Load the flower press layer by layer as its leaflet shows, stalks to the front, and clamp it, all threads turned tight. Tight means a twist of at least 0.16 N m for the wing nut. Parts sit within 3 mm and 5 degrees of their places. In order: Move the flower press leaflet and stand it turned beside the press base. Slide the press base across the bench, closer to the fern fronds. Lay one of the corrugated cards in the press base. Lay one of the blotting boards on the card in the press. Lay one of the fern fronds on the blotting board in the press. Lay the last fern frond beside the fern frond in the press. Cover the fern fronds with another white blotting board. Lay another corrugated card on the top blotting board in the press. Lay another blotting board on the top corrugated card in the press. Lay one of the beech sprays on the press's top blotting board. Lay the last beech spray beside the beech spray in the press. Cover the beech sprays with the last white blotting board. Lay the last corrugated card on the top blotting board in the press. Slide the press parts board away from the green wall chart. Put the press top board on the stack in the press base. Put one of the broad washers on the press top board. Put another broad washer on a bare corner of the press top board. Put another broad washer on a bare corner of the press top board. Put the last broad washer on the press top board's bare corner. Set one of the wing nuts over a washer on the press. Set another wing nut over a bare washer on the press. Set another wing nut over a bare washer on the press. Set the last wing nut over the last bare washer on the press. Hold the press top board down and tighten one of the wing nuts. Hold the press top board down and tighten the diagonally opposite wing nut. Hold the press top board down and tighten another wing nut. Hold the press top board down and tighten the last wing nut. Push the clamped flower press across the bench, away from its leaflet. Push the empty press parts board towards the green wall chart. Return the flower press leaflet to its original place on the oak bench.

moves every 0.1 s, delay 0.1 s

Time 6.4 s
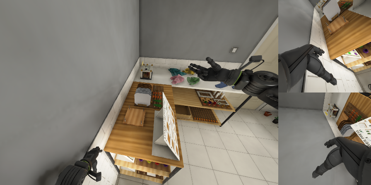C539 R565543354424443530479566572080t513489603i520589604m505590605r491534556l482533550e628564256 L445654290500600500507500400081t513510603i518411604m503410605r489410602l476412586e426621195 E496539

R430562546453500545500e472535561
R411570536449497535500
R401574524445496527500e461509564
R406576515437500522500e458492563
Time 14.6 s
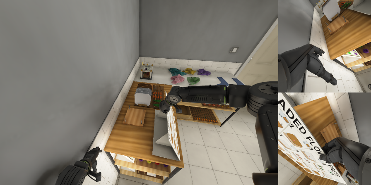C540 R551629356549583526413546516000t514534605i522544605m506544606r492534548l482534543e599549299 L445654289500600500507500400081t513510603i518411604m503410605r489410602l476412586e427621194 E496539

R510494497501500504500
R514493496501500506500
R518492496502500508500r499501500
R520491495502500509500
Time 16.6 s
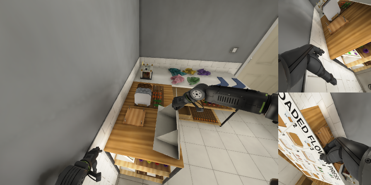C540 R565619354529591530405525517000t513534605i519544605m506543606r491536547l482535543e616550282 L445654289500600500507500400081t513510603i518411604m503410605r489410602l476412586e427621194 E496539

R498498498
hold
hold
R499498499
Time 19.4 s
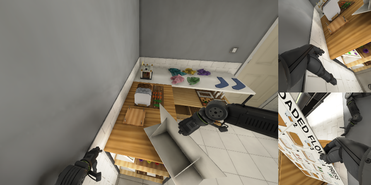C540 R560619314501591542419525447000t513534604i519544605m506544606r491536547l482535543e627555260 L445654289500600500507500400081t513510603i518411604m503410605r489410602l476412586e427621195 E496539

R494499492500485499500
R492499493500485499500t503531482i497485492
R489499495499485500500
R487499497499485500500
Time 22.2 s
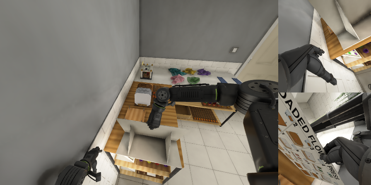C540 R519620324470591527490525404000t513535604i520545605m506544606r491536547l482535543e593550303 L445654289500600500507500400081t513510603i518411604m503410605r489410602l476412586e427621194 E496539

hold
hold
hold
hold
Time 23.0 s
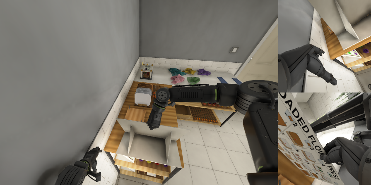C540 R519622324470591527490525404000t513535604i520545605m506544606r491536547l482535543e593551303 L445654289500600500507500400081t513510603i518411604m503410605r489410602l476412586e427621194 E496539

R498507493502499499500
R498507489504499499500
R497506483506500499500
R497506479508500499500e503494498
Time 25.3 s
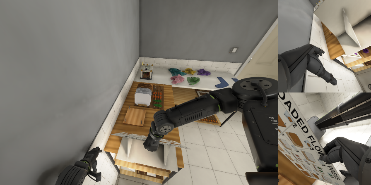C539 R515632306474582551492551414001t513532605i520546605m506545606r491536547l482535543e590549305 L445654289500600500507500400081t513510603i518411604m503410605r489410602l476412586e427621195 E496539

Rt500498500i500503500m500503500
Rt500492499i500508500m500509499r500500501l500500502
Rt500487500i500514501m500514500r500498505l500499502
Rl501498505
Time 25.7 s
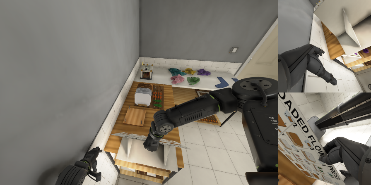C540 R515632306474582551492550414011t513527604i519551605m506551605r491535548l482535544e590549305 L445654289500600500507500400081t513510603i518411604m503410605r489410602l476412586e427621194 E496539

Ri500507500r500499503l500499503
Rr500500502l500500502
Rl500500501
Rr500500502l501500501
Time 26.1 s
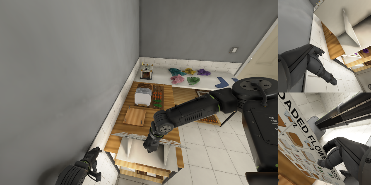C540 R515632306474582551492550414030t513518605i519561605m506560606r491534553l482533548e590549305 L445654289500600500507500400081t513510603i518411604m503410605r489410602l476412586e427621194 E496539

Rl501500501
Rr500500502l500500501
R500499498m499500500l500500501
R500496497l500500501
R499491494e498490500
R499484490l501500501e500487498
R498476486
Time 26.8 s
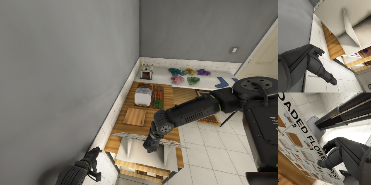C540 R515630305474582551492550414030t513518605i520561605m505560606r491534555l482533549e590546304 L445654289500600500507500400081t513510603i518411604m503410605r489410602l476412586e427621194 E496539

R498468486
R498459489
R499457492
R499461494
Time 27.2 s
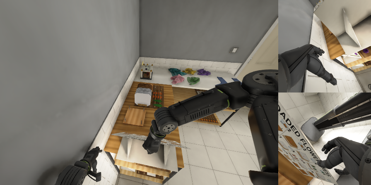C540 R514618301474582551492551414030t513518605i519561605m505560606r491534555l482533550e592539302 L445654289500600500507500400081t513510603i518411604m503410605r489410602l476412586e427621194 E496539

R499472496
R499485498
R500494499
hold
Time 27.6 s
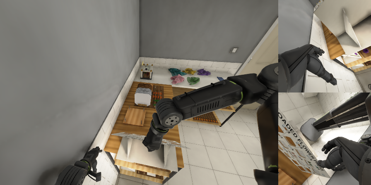C539 R514609300474582551492551414030t513518605i519561605m505560606r491534555l482533550e594535300 L445654289500600500507500400081t513510603i518411604m503410605r489410602l476412586e427621195 E496539

hold
hold
R503496503499504501500
R508491508498509502500e511497491
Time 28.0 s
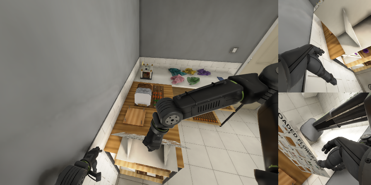C540 R514608300474582551491550414030t513518605i519561605m505560606r491534555l482533550e594535299 L445654289500600500507500400081t513510603i518411604m503410605r489410602l476412586e427621194 E496539

R516483516495517503500
R523476522493524504500
R527471527491529506500
R529469531491532507500
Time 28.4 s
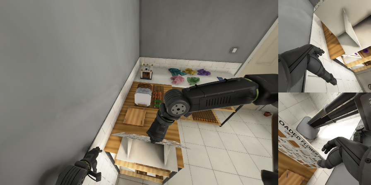C540 R522601308483585550466542416030t513518605i519561605m505560606r491534555l482533550e604535292 L445654289500600500507500400081t513510603i518411604m503410605r489410602l476412586e427621194 E496539

R531468532490533506500e527500472
R531468533490534506500
R530468532490533506500
R530471530490533506500
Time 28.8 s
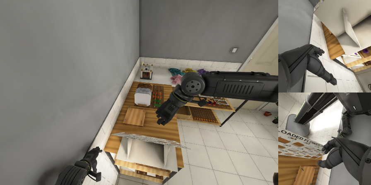C540 R533590320496590542431528433030t513518605i519561605m505560606r491534555l482533550e613536283 L445654289500600500507500400081t513510603i518411604m503410605r489410602l476412586e427621194 E496539

R531479524490533506500
R532491515490534506500
R533506504490534506500e520514473
R534517495490534506500e522520468
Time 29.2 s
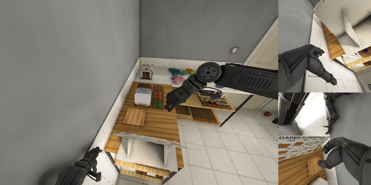C540 R545586326504595530407514465030t513518605i519561605m505560606r491534555l482533550e619540275 L445654289500600500507500400081t513510603i518411604m503410605r489410602l476412586e427621194 E496539

R534524489490533506500e523524463
R534527487490533507500e522527459
R534528486490533506500
R534528487490533506500
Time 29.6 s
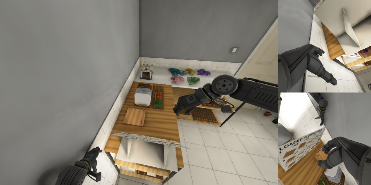C539 R558595322505599515400504505030t513518605i519561605m505560606r491534555l482533550e627549261 L445654289500600500507500400081t513510603i518411604m503410605r489410602l476412586e427621195 E496539

R532527487490532506500
R530525488491530505500
R524520490493523504500
R517514493495516503500
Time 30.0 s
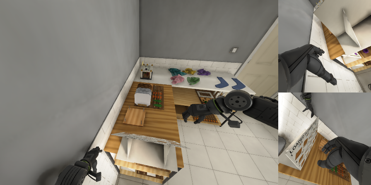C539 R569605318501600503409500541030t513518605i519561605m505560606r491534555l482533550e630558247 L445654290500600500507500400081t513510603i518411604m503410605r489410602l476412586e427621195 E496539

R508507496497509501500
R503503498499504500500
hold
hold
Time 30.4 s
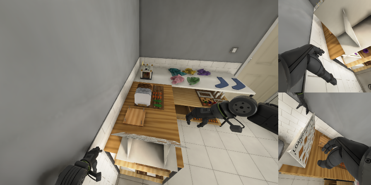C539 R571607317500600500412500548030t513518605i519561605m505560606r491534555l482533550e630560244 L445654289500600500507500400081t513510603i518411604m503410605r489410602l476412586e427621195 E496539

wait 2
E498501
E483507
E455517
E422531
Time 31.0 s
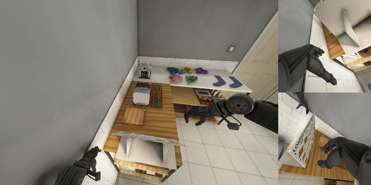C541 R565606322500600500409500542030t513518605i519561605m505560606r491534555l482533550e629560253 L441654286500600500513500401081t513510603i518411604m503410605r489410602l476412586e429621190 E493541

R499499499 E392542
E373550
E367552
E377548
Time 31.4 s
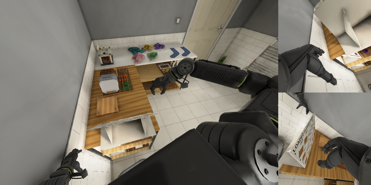C552 R512602343500600500400500493030t513518605i519561605m505560606r491534555l482533550e602556314 L422650251500600500560500420081t513510603i518411604m503410605r489410602l476412586e457617162 E464552

E401539
E435525
hold
hold
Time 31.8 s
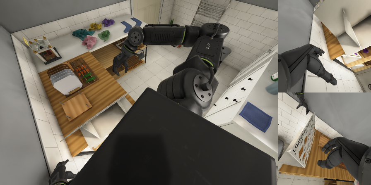C560 R474600341500600500409500459030t513518605i519561605m505560606r491534555l482533550e567553345 L420647225500600500584500445081t513510603i518411604m503410605r489410602l476412586e484614153 E443560

hold
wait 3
E501500
E510498
E530494
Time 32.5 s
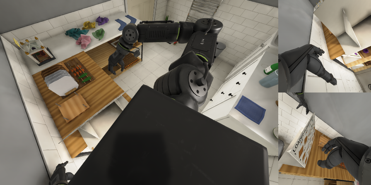C560 R473600341500600500409500458030t513518605i519561605m505560606r491534555l482533550e566553346 L420647224500600500584500446081t513510603i518411604m503410605r489410602l476412586e485614153 E443560

E559488
E591481
E618476
E639471
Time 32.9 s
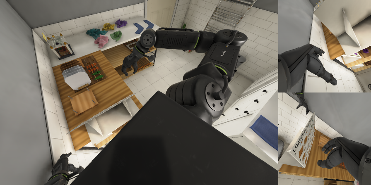C557 R503601344500600500401500484030t513518605i519561605m505560606r491534555l482533550e594554323 L420648246500600500566500425081t513510603i518411604m503410605r489410602l476412586e464615159 E458557

E652469
E656468
E650469
E634472
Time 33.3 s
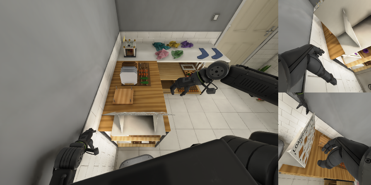C550 R571603319500600500412500548030t513518605i519561605m505560606r491534555l482533550e630557247 L445651291500600500507500400081t513510603i518411604m503410605r489410602l476412586e427618196 E496549

E611477
E581483
E548490
hold
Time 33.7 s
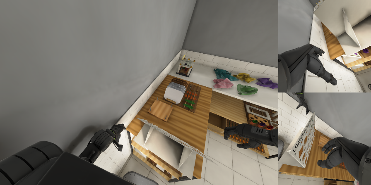C544 R603605277500600500443500582030t513518605i519561605m505560606r491534555l482533550e624559186 L478653309500600500461500408081t513510603i518411604m503410605r489410602l476412586e419620233 E523544

hold
hold
hold
hold
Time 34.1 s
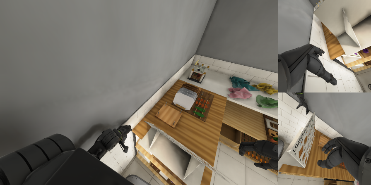C543 R605605272500600500447500585030t513518605i519561605m505560606r491534555l482533550e621559180 L482653310500600500457500410081t513510603i518411604m503410605r489410602l476412586e419620237 E526543

hold
B500499501
B496494506
B489484514
B482472524
B476462533
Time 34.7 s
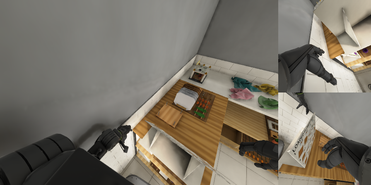C544 R605605271501600500447501585030t513518605i519561605m505560606r491534555l482533550e624559176 L483653309500600499457499410081t513510603i518411604m503410605r489410602l476412586e422619231 E526543

B472454540
B470449544
B469448545
B470451544
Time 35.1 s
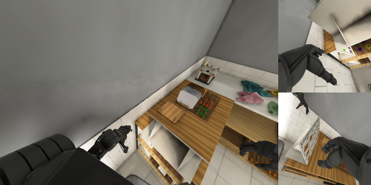C543 R605605272500600501447500585030t513518605i519561605m505560606r491534555l482533550e624559180 L482653310500600500457500410081t513510603i518411604m503410605r489410602l476412586e421620233 E526543

B473456540
B477463533
B483472524
B490484514
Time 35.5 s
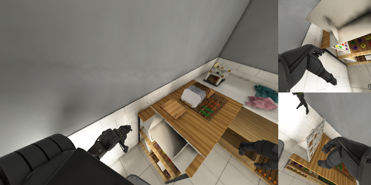C543 R605605273500600501447499585030t513518605i519561605m505560606r491534555l482533550e622559181 L482653311500600500457500410081t513510603i518411604m503410605r489410602l476412586e419620236 E526543

B496494505
B499496501
B499491503
B497484506
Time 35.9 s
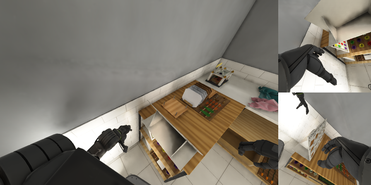C543 R605605272500600500447500585030t513518605i519561605m505560606r491534555l482533550e623559179 L482653310500600500457500410081t513510603i518411604m503410605r489410602l476412586e421620236 E526543

B495478507
B494472509
B494467511
B493462513
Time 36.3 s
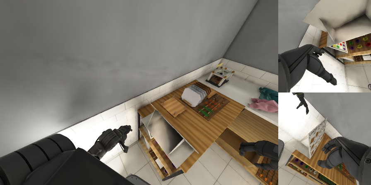C543 R605605272500600500447500585030t513518605i519561605m505560606r491534555l482533550e623559179 L482653310500600500457500410081t513510603i518411604m503410605r489410602l476412586e421620235 E526543

B492457515
B491453517
B491449518
B490446519
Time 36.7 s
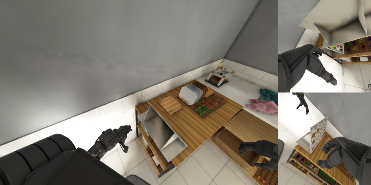C543 R605605272500600500447500585030t513518605i519561605m505560606r491534555l482533550e625559178 L482653310500600500457500410081t513510603i518411604m503410605r489410602l476412586e422620234 E526543

B489443520
B489440520
B489438521
B488437522
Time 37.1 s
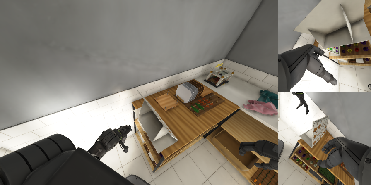C543 R605605272500600500447500585030t513518605i519561605m505560606r491534555l482533550e625559179 L482653310500600500457500410081t513510603i518411604m503410605r489410602l476412586e423620234 E526543

B488437522
B489436522
B489436522
B488438522
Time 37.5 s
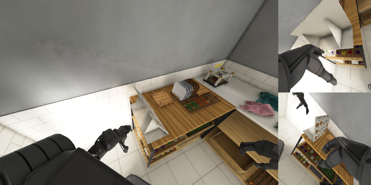C543 R605605272500600500447500585030t513518605i519561605m505560606r491534555l482533550e625559179 L482653310500600500457500410081t513510603i518411604m503410605r489410602l476412586e422620234 E526543

B488439521
B489441521
B490444520
B490447518
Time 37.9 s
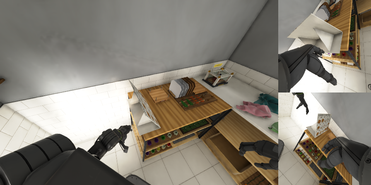C543 R605605272500600500447500585030t513518605i519561605m505560606r491534555l482533550e624559180 L482653310500600500457500410081t513510603i518411604m503410605r489410602l476412586e422620235 E526543

B491450517
B492454516
B492459514
B493464513
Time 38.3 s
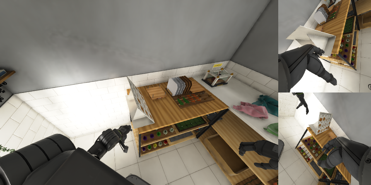C543 R605605272500600500447500585030t513518605i519561605m505560606r491534555l482533550e623559180 L482653310500600500457500410081t513510603i518411604m503410605r489410602l476412586e420620235 E526543

B494469511
B495474509
B496480507
B497486505
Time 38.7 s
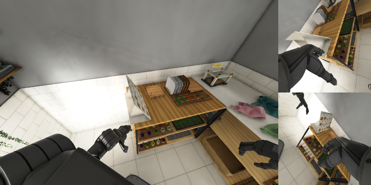C543 R605605272500600500447500585030t513518605i519561605m505560606r491534555l482533550e622559180 L482653311500600500457500410081t513510603i518411604m503410605r489410602l476412586e419620237 E526543

B498492503
B500496501
B505496499
B513491498
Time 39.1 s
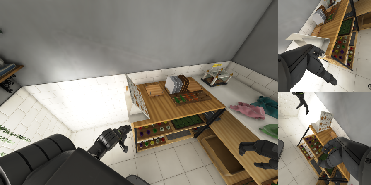C543 R605605272500600500447500585030t513518605i519561605m505560606r491534555l482533550e622559181 L482653311500600500457500410081t513510603i518411604m503410605r489410602l476412586e420620238 E526543

B521485497
B529479495
B535473494
B541469493
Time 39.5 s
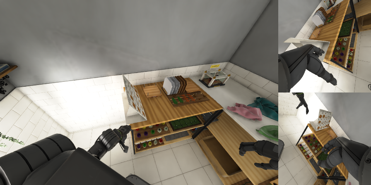C543 R606605272501600501447500585030t513518605i519561605m505560606r491534555l482533550e625559181 L483653311500600500457500410081t513510603i518411604m503410605r489410602l476412586e423620239 E526543

B546466493
B549463492
B552461491
B554460491
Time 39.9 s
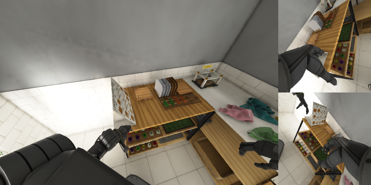C543 R605605272500600500447500585030t513518605i519561605m505560606r491534555l482533550e625559181 L482653310500600500457500410081t513510603i518411604m503410605r489410602l476412586e423620239 E526543

B554459492
B552460492
B550462492
B547465492
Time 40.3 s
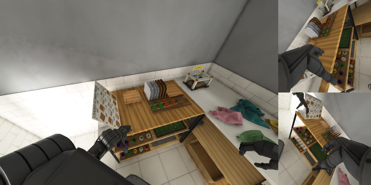C543 R605605272500600500447500585030t513518605i519561605m505560606r491534555l482533550e623559181 L482653310500600500457500410081t513510603i518411604m503410605r489410602l476412586e422620238 E526543

B542468493
B536473494
B530478495
B523483496
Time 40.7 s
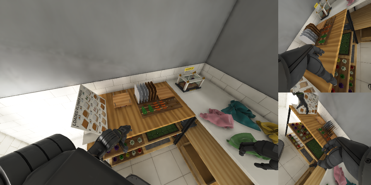C543 R605605272500600500447500585030t513518605i519561605m505560606r491534555l482533550e621559180 L481653310500600500457500410081t513510603i518411604m503410605r489410602l476412586e420620237 E526543

B515488497
B508494499
hold
hold
